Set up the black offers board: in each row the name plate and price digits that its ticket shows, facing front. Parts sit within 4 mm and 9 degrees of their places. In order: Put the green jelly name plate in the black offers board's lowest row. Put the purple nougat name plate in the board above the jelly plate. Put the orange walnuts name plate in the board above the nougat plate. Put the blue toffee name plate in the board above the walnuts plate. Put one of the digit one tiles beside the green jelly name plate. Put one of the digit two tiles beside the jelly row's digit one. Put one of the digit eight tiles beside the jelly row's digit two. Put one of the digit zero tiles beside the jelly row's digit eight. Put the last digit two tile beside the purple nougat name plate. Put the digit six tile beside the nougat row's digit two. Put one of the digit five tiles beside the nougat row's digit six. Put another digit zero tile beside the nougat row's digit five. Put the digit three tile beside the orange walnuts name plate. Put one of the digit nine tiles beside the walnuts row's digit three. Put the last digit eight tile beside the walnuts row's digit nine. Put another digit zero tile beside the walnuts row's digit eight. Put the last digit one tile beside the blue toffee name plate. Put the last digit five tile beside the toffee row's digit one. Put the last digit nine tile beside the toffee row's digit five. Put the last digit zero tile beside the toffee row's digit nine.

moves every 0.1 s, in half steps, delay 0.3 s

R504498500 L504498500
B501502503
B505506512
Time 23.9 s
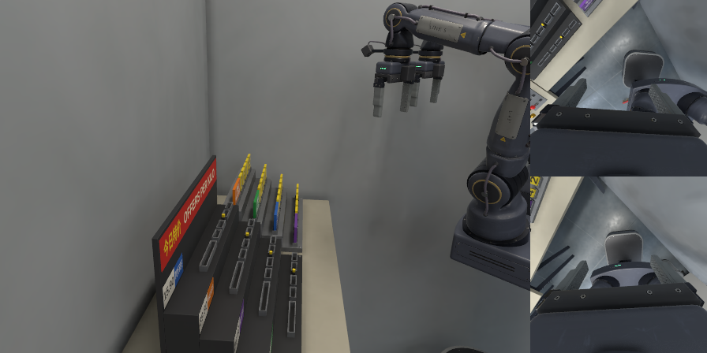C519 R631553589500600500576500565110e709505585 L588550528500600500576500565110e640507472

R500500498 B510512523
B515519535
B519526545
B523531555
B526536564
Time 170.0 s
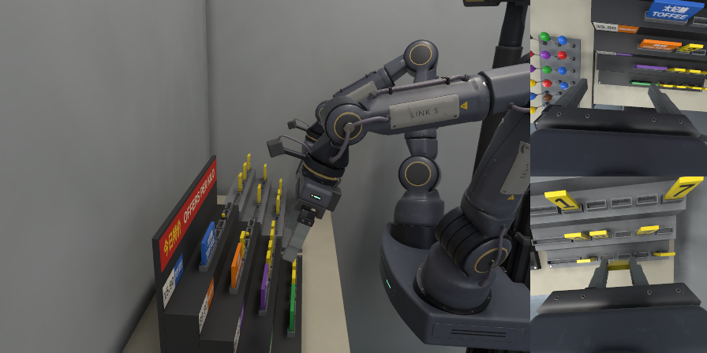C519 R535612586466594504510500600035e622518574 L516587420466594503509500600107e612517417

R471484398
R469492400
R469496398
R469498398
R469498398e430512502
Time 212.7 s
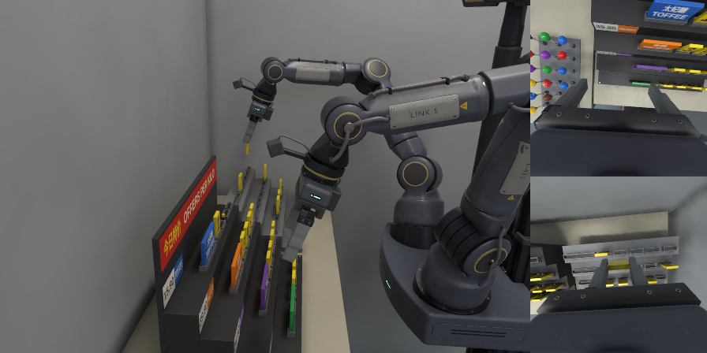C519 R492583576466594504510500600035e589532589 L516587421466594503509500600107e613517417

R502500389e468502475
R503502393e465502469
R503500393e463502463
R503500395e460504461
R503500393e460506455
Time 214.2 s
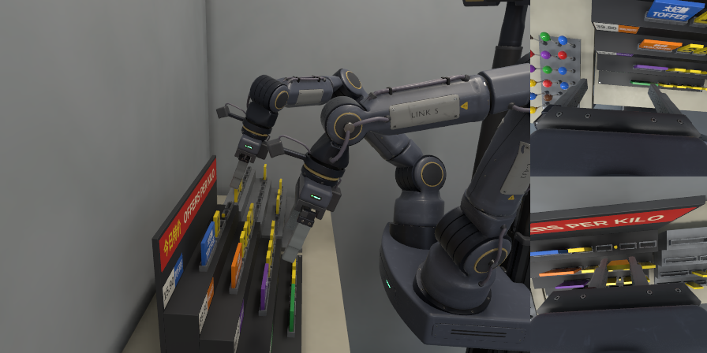C519 R486590492467594504510499600035e557540549 L516587420466594503509500600107e613517417

R489524491
R498512498498500502500
hold
hold
hold
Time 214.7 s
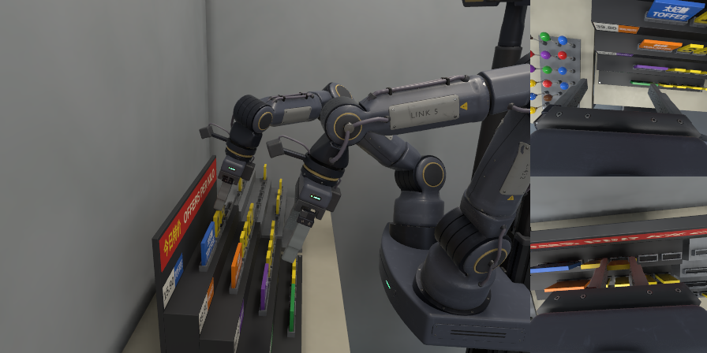C519 R479598486466594503509500600035e552546542 L516587420466594503509500600107e613517417

hold
hold
R503498506
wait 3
R502504502
R500510502
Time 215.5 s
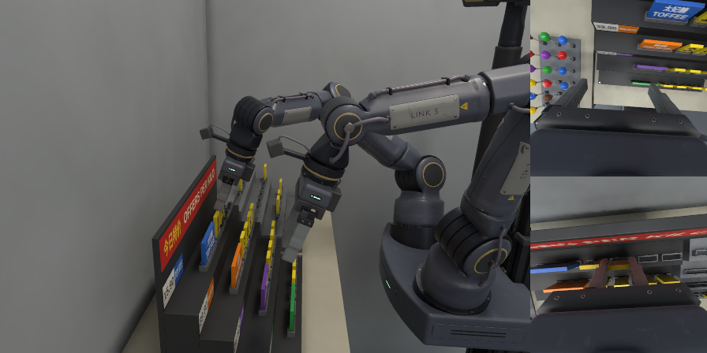C519 R479599487466594503509500600035e552546543 L516587420466594503509500600107e613517417

R500514502
R502514502
R502512502
R502510502
R502506502
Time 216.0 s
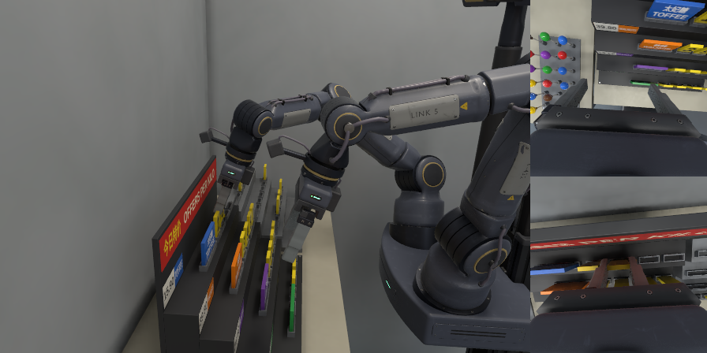C519 R479602487466594503509500600035e552547543 L516587420466594503509500600107e613517417

R502502502
R502500502
hold
hold
hold
R502498502500500500510
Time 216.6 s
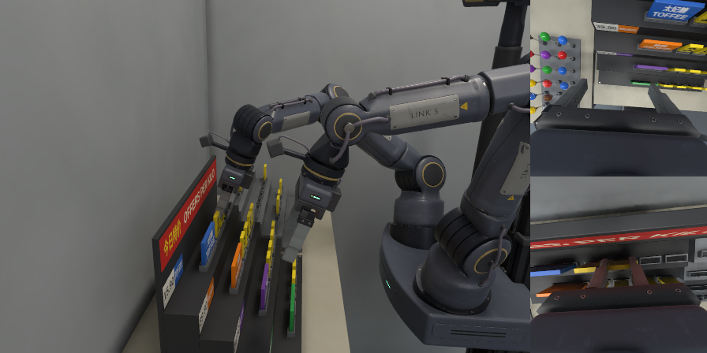C519 R479604487466594503509500600035e552547543 L516587420466594503509500600107e613517417

R502498502500500500507
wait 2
R506492501
R510480501
R516466501
R522456504
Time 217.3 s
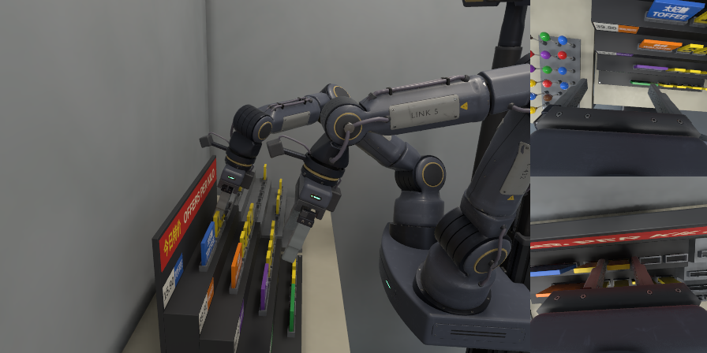C519 R479603487466594503510500600042e552547543 L516587420466594503509500600107e613517417

R537460513
R554474525
R566488542e535466559
R569498560
R567510576
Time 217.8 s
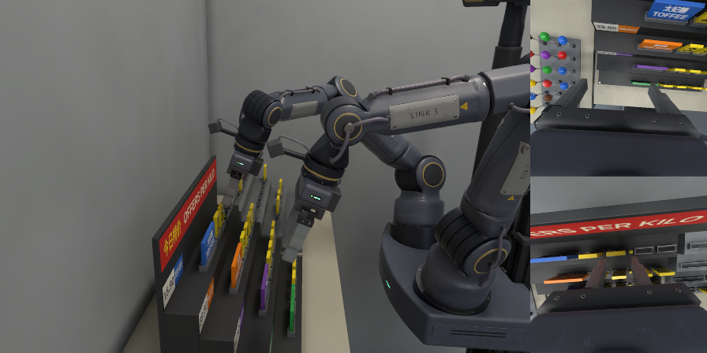C519 R485595488466594503509500600042e555542545 L516587420466594503509500600107e613517417

R558518587
R548524594
R541526597e556482567
R537528597e558486563
R533530600e561486555
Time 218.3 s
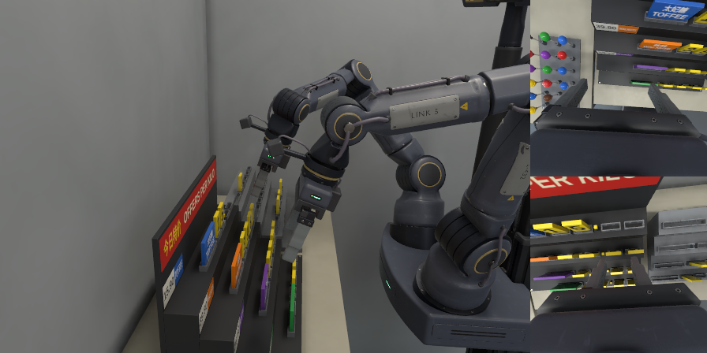C519 R503598509465594503509500600042e572531568 L516587420466594503510500600107e613517417

R533530600e564486545
R531528598e563488537
R531530598
R531530598
R529530598
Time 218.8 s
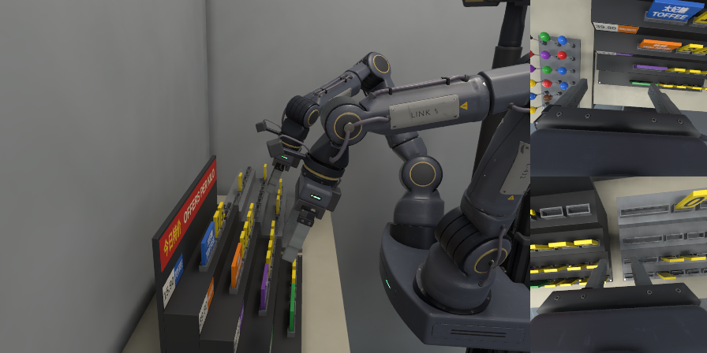C519 R512606536466594503509500600042e589527582 L516587420466594503510500600107e613517417

R529530600
R529528598
R527528598
R518528591
R509526578
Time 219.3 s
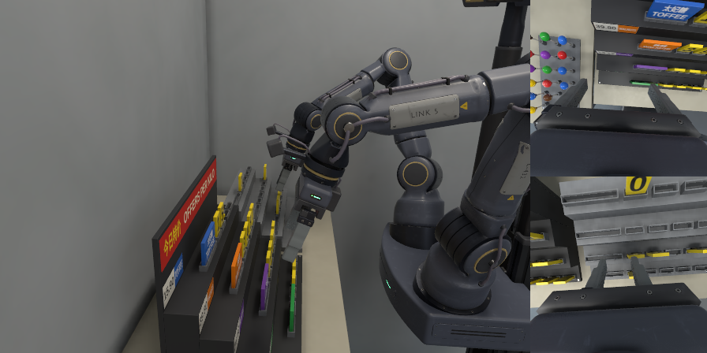C519 R519614562466594503509500600042e605524585 L516587420466594503510500600107e613517417

R503522556
R499520530e492512519
R497516514
R498508504
hold
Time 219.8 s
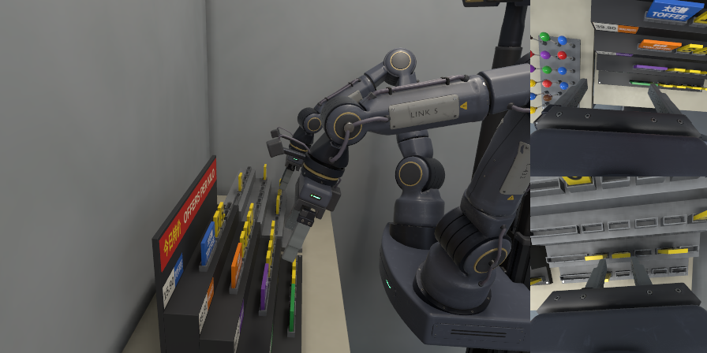C519 R521622580466594503509500600042e607526588 L516587421466594503509500600107e613517417

hold
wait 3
R500498498
hold
R502498498
hold
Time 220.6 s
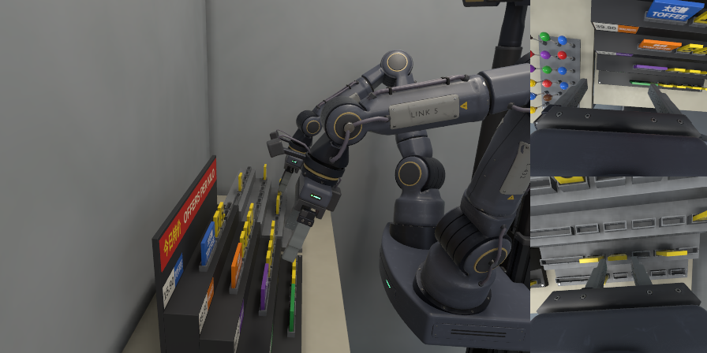C519 R521623580466594503510500600042e607526589 L516587421466594503509500600107e613517417

hold
R498510500
R494522501
R490530499
R490530501
R494522501
R498512500
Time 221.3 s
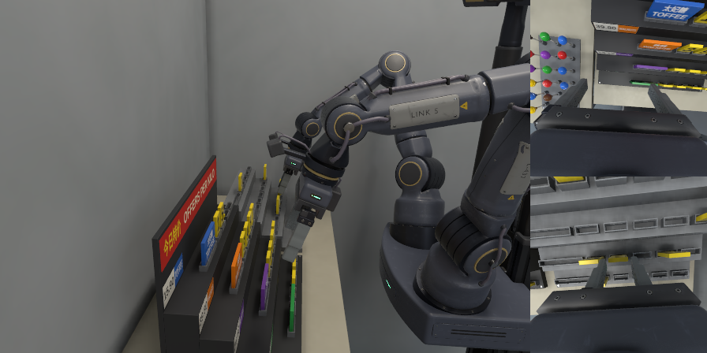C519 R520626580466594503509500600042e603528591 L516587421466594503509500600107e613517417

hold
hold
R502500500500500500487
hold
hold
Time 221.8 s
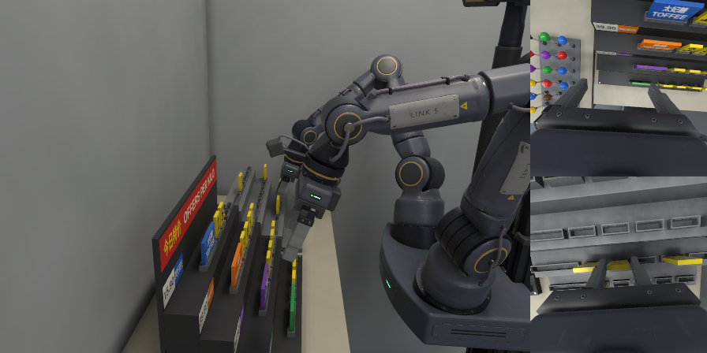C519 R518630580466594503510500600042e600530593 L516587421466594503509500600107e613517417

hold
R502494500
R502484500
R502468500500500500492
R508446499
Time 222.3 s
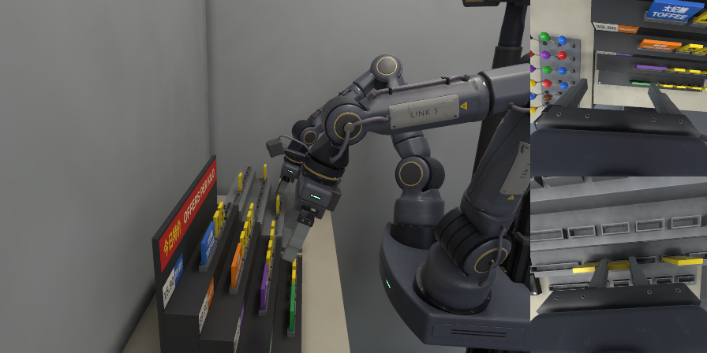C519 R518631580466594503510500600035e600530593 L516587421466594503509500600107e613517417

R514428497
R515422491
R512424481
R502432458
R488438435
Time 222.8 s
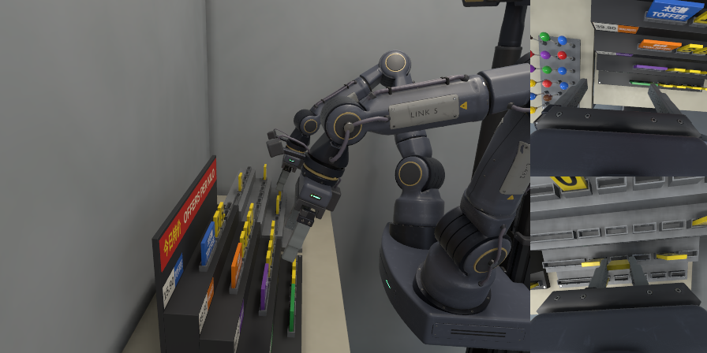C519 R520618580466594503510500600035e609524587 L516587421466594503509500600107e613517417

R474448414
R468458404e455512510
R463464399e439518511
R463468401e430518502
R463468399e423518491
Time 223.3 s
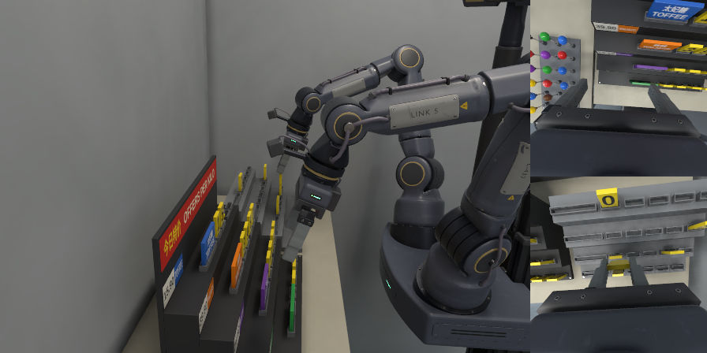C519 R517601564466594503510500600035e606523584 L516587420466594503509500600107e613517417

R461468397e420518479
R461470397500500502500e417520467
R461470397
R459472399
R459474399
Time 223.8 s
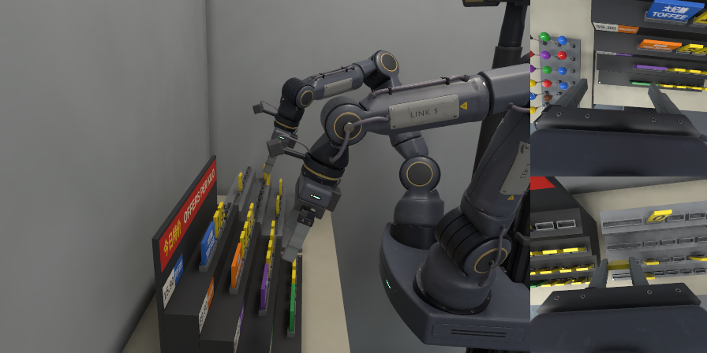C519 R507594540466594503510500600035e590527582 L516587420466594503509500600107e613517417

R456482405
R452488412
R452504432
R456520458e452534458
R458538484
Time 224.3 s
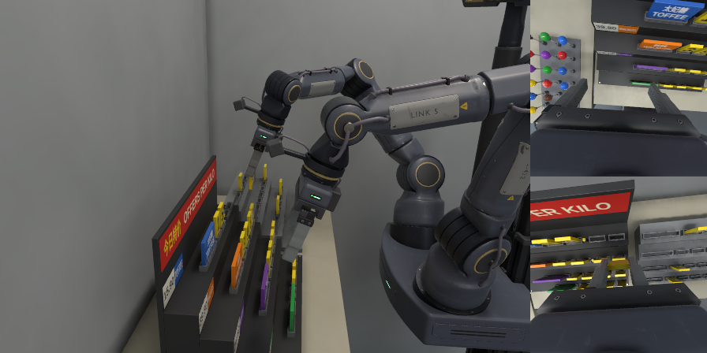C519 R494587510466594503510500600035e566534563 L516587420466594503509500600107e613517417

R460548499
R472544504
R488532503
R498516502
hold
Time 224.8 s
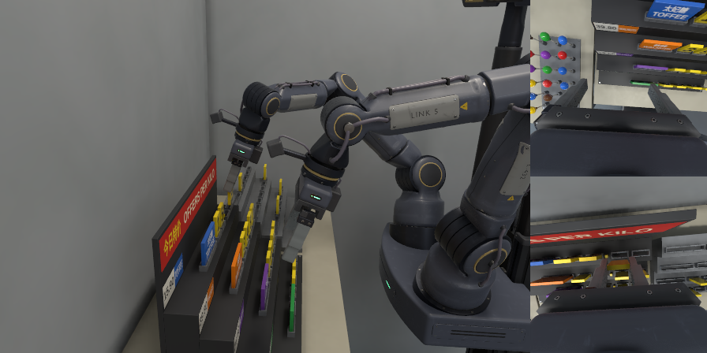C519 R482595502466594504510500600035e556542556 L516587420466594503509500600107e613517417

R502498502
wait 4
R504498504
hold
R502498502
hold
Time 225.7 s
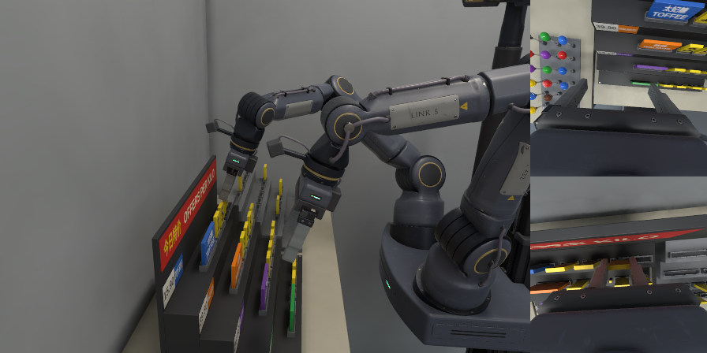C519 R481599503466594503510500600035e556543556 L516587420466594503509500600107e613517417

hold
R502506502
R502512502
R500514502
R500514502
R502512502
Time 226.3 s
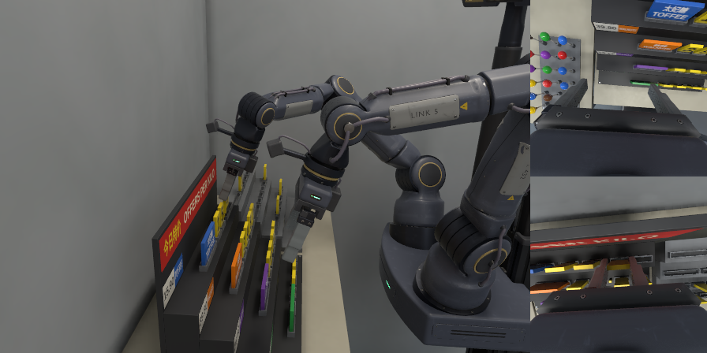C519 R481600503466594503510500600035e556543557 L516587420466594503509500600107e613517417

R502510502
hold
R502502502
hold
hold
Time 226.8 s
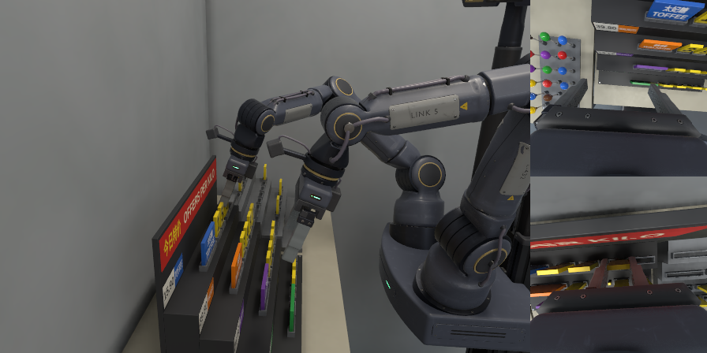C519 R480603503466594503510500600035e555544557 L516587420466594503509500600107e613517417

hold
R502498500500500500510
R502498500500500500507
hold
hold
R506492501
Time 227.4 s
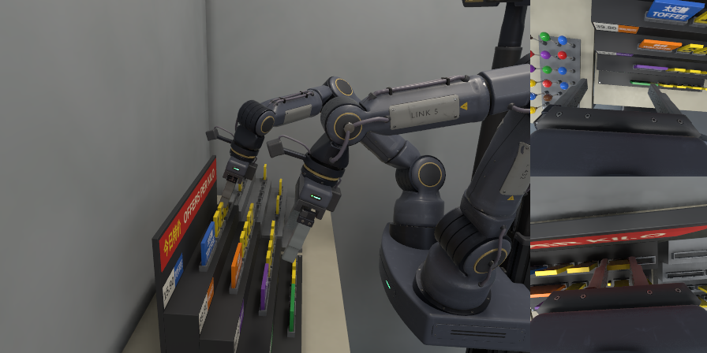C519 R480603503466594503510500600039e555544557 L516587420466594503509500600107e613517417

R510480501
R516462501
R526446504
R533442511e523478516
R536450523
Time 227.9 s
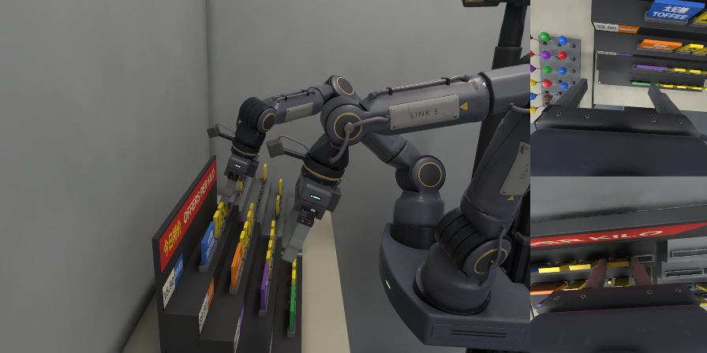C519 R482599503466594503510500600042e557542557 L516587420466594503509500600107e613517417

R532470543
R526488564
R521502584
R517510601
R516516609e546492566
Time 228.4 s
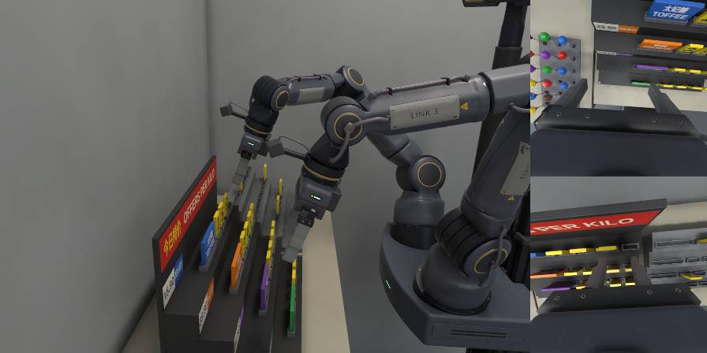C519 R490589511466594503510500600042e565536565 L516587420466594503510500600107e613517417

R514520609e546496562
R512522609e545498554
R507522608e544498546
R505522608e538502541
R501524606
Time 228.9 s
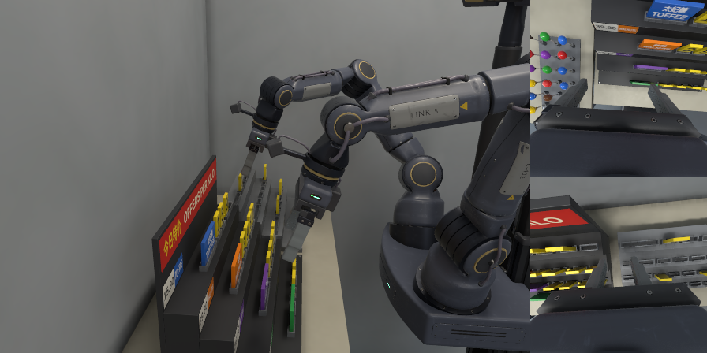C519 R493594539466594503510500600042e578533581 L516587420466594503510500600107e613517417

R492524595
R483524580
R481524556
R487524531
R493516511
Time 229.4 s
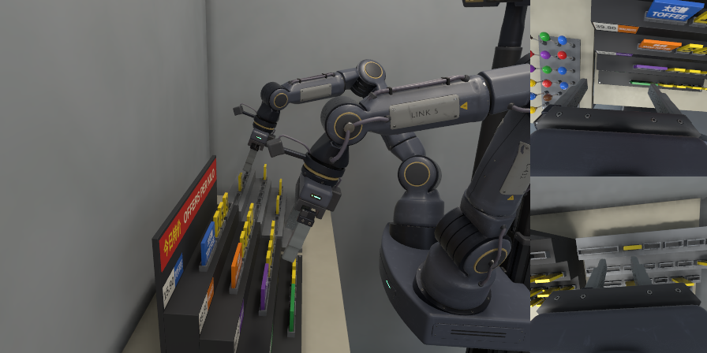C519 R492601565466594503510500600042e585535590 L516587421466594503509500600107e613517417

R498506502
hold
R502498500
hold
hold
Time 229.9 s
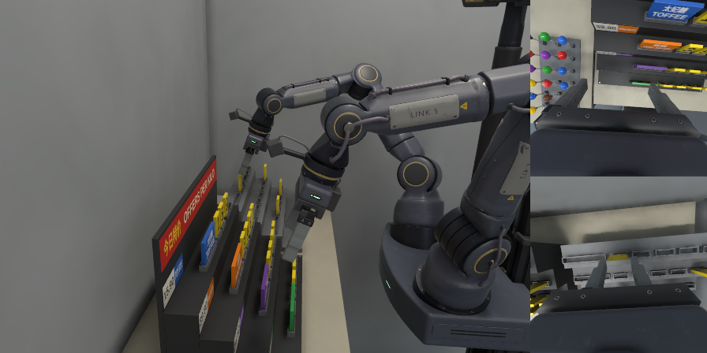C519 R490605570466594503510500600042e583537592 L516587421466594503509500600107e613517417

hold
R502498498
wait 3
R498510500
R494522501
R490530501
R490530501
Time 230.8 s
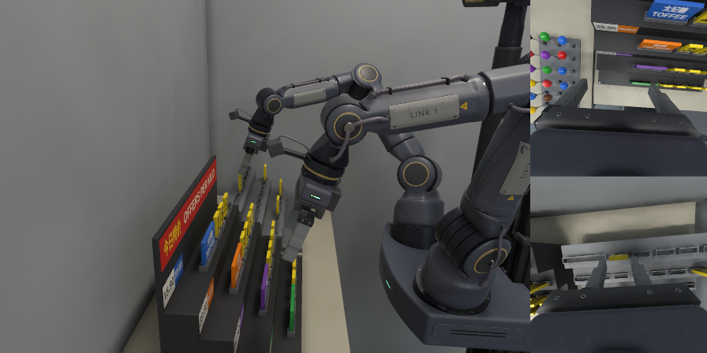C519 R489605570466594503510500600042e583537592 L516587420466594503509500600107e613517417

R494522501
R498512500
R500504500
hold
hold
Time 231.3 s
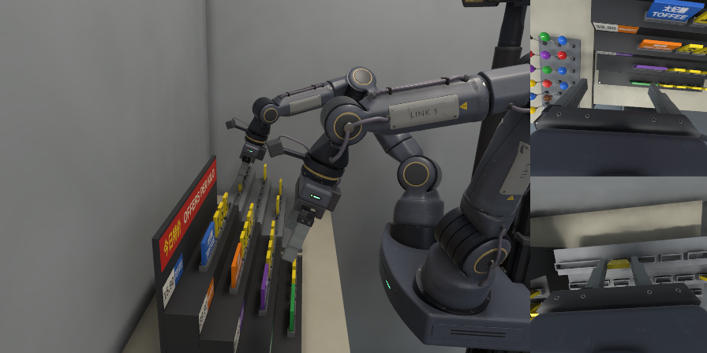C519 R487612570466594503510500600042e580540592 L516587421466594503509500600107e613517417

R502498500500500500487
hold
hold
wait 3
R502492500e501504506
R502480500500500500492
